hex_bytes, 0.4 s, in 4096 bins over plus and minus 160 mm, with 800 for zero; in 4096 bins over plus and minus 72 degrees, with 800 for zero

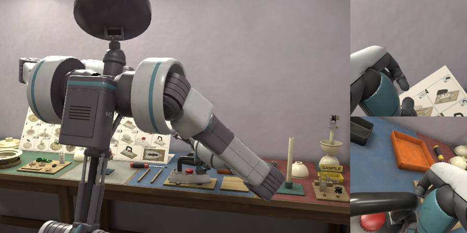R 140 616 1686, -1 100 0, 76 1 65, 0, tips 24 46 134, 27 71 136, 9 54 89. L -163 335 2027, 11 93 35, -29 37 -88, 5, tips 25 -40 134, 26 -77 136, 9 -54 92. Base. Camera 677, 0 20 98, 100 0 0

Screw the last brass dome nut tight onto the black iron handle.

81381D80B8067FB464F878057B87FF800834801800800800800800800800800800F4E800800800800800800800800800800800800
